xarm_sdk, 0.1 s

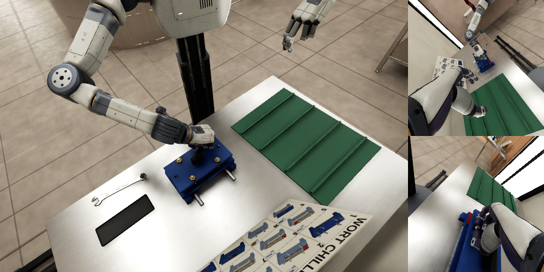R 473 -115 83, 0 0 -100, -23 97 -1, 4, tips 14 33 107, 19 61 109, 7 44 65, -9 41 58, -21 40 53. L 386 242 348, 0 0 -100, -37 93 0, 70, tips 15 -5 125, 24 -89 125, 6 -89 125, -10 -40 66, -22 -40 59. Base. Camera 898 -171 745, -57 9 -82, 29 95 -10
right.set_servo_cartesian([472.6, -115.0, 82.7, -179.7, 0.1, -166.9])
right.set_gripper_position(38)
right.move_thumb(13.5, 32.7, 106.6)
right.move_index(19.3, 60.5, 108.8)
right.move_middle(6.7, 43.6, 65.1)
right.move_ring(-9.5, 41.0, 57.6)
right.move_little(-21.1, 39.7, 52.8)
left.set_servo_cartesian([386.2, 242.4, 347.8, -179.9, 0.1, -158.3])
left.set_gripper_position(618)
left.move_thumb(14.7, -4.5, 124.7)
left.move_index(23.6, -89.5, 125.4)
left.move_middle(6.3, -89.2, 125.4)
left.move_ring(-9.7, -40.4, 65.8)
left.move_little(-21.8, -39.5, 59.2)
base.move(0.0, 0.0, 0.0)

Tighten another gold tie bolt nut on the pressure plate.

right.set_servo_cartesian([475.2, -115.5, 81.6, -180.2, 0.3, -171.4])
right.set_gripper_position(0)
right.move_thumb(20.0, 50.3, 96.5)
right.move_index(21.8, 41.2, 96.6)
right.move_middle(6.7, 43.6, 63.5)
right.move_ring(-9.6, 41.2, 57.5)
right.move_little(-21.0, 40.4, 51.9)
left.set_servo_cartesian([387.9, 242.9, 347.3, -179.9, 0.1, -158.3])
left.set_gripper_position(622)
left.move_thumb(14.6, -4.6, 124.8)
left.move_index(23.6, -90.0, 125.4)
left.move_middle(6.2, -89.8, 125.4)
left.move_little(-21.6, -39.5, 59.3)
base.move(0.0, -0.1, 0.0)
